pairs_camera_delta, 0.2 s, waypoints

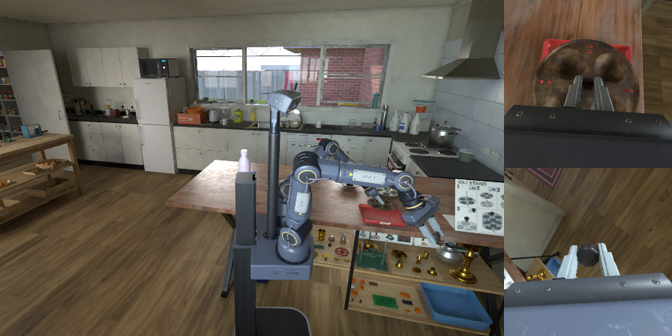R 617 230 928, 54 84 2, -80 52 -28, 30. L 811 210 1724, 66 74 11, -21 33 -92, 17. Base. Camera 894, 0 -94 -34

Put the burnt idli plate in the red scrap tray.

R: position x=-1 y=+0 z=-1 rotation rx=+0.0 ry=-0.2 rz=+0.0 grip=-30 | L: position x=+5 y=+12 z=+5 rotation rx=+0.3 ry=+0.6 rz=+0.1 grip=-17 | base forward=+0 left=+0 turn_left=+0.0
